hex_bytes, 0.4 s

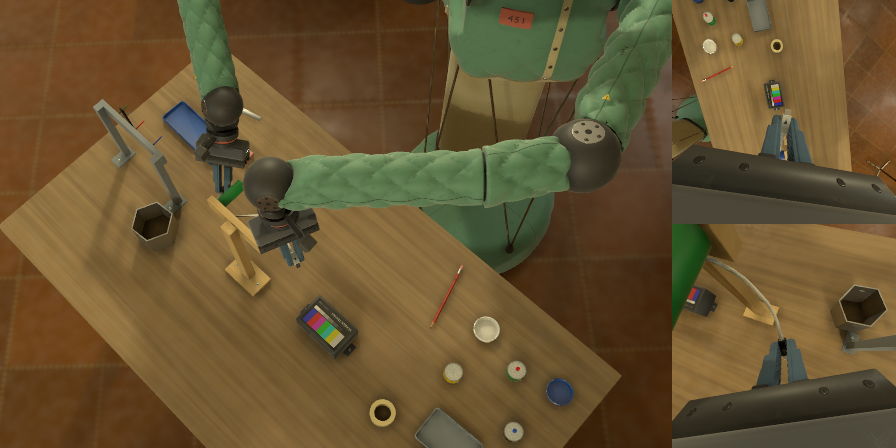R -327 1597 773, -11 85 -52, -98 0 21, 10. L -134 1332 502, 10 97 -24, -92 0 -40, 10. Camera 1787, -4 92 39, 100 4 0

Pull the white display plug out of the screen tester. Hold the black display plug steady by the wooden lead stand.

7D97B887A8148597FBFF286B7B29A382171A76FFFF
